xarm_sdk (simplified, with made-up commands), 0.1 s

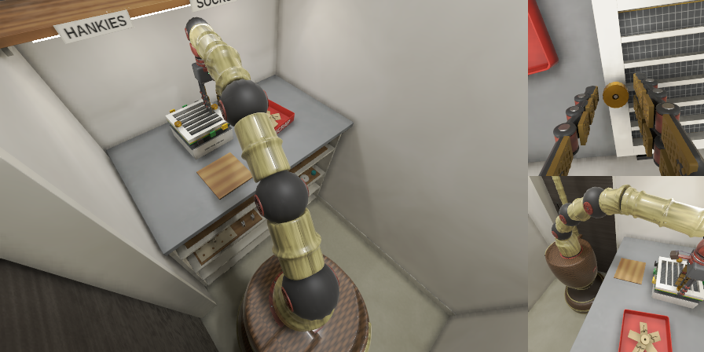R 792 -222 941, 0 0 -100, 8 100 0, 40. Base. Camera 36 141 1513, 45 -39 -80, -65 -76 0
arm.set_servo_cartesian([792.2, -221.9, 941.3, -179.8, 0.2, 175.5])
arm.set_gripper_position(259)
base.move(0.0, 0.0, 0.0)

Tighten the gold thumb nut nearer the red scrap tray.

arm.set_servo_cartesian([791.7, -222.4, 941.4, -179.8, 0.1, 175.0])
arm.set_gripper_position(104)
base.move(-0.1, 0.0, 0.0)
